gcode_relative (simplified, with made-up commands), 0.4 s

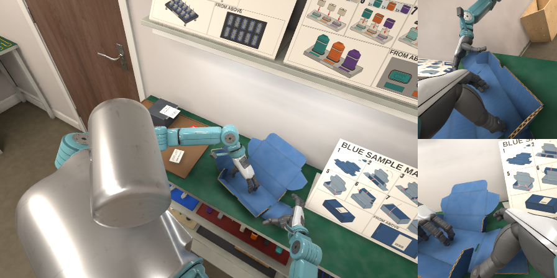R 522 -178 867, 6 78 -63, 100 -7 0, 96, tips 15 -36 106, 21 130 107, 4 130 108. L 520 -8 846, 1 -1 -100, 0 100 -1, 82, tips 15 3 124, 20 -94 125, 2 -94 124. Base. Camera 17 -292 1741, 48 46 -75, 72 -69 3

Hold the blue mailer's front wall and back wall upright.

T1 G91 G1 X2.6 Y31.2 Z-15.2
T1 M100 (thumb) -0.5 7.4 7.3
T1 M100 (index) -0.1 -9.0 7.0
T1 M100 (middle) -0.2 -8.2 7.6
T2 G91 G1 X0.0 Y0.0 Z0.0 A0.0 B0.0 C0.0 S78.6
